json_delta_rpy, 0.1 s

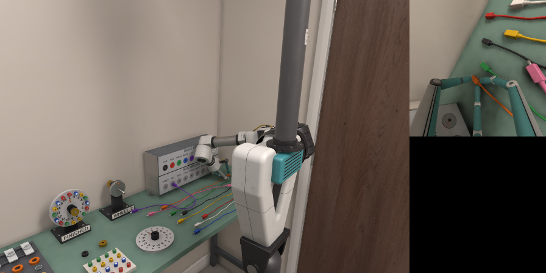R 565 -621 14, -3 -74 -67, 3 67 -74, 19, tips 0 -22 200, 11 6 199, -11 5 200. Base. Camera -272 614 716, 61 -74 -29, -77 -64 2

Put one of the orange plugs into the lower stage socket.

{"arm": {"grip": 0.12}}
